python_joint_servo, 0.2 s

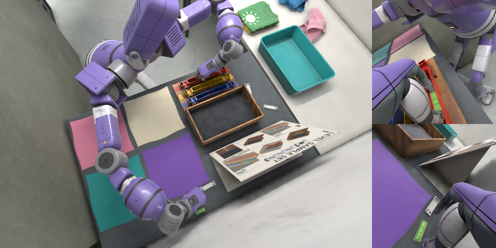R joints 133 44 -82 48 117 -82 -70, 669 -304 53, 9 -3 -100, 30 95 0, 35, tips 14 13 124, 14 81 125, 6 43 74, -10 40 66. L joints -20 109 66 121 138 -81 -71, 357 203 44, -8 4 -100, 47 88 -1, 23, tips 15 -20 124, 15 -72 125, 6 -45 63, -10 -43 56. Torso joints 211. Base. Camera 599 -318 933, -16 27 -95, 80 60 4
right.servo_j([2.327, 0.771, -1.425, 0.834, 2.045, -1.437, -1.225])
right.gripper.move(0.035)
right.move_thumb(0.014, 0.013, 0.124)
right.move_index(0.014, 0.081, 0.125)
right.move_middle(0.006, 0.043, 0.074)
right.move_ring(-0.010, 0.040, 0.066)
left.servo_j([-0.347, 1.909, 1.148, 2.119, 2.409, -1.416, -1.243])
left.gripper.move(0.023)
left.move_thumb(0.015, -0.020, 0.124)
left.move_index(0.015, -0.072, 0.125)
left.move_middle(0.006, -0.045, 0.063)
left.move_ring(-0.010, -0.043, 0.056)
torso.move(0.211)
base.move(0.000, 0.000, 0.000)

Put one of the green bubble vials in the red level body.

right.gripper.move(0.034)
right.move_thumb(0.015, 0.013, 0.124)
right.move_middle(0.006, 0.044, 0.074)
left.servo_j([-0.348, 1.908, 1.147, 2.120, 2.407, -1.414, -1.244])
left.move_thumb(0.015, -0.019, 0.124)
left.move_index(0.015, -0.073, 0.125)
left.move_middle(0.006, -0.045, 0.062)
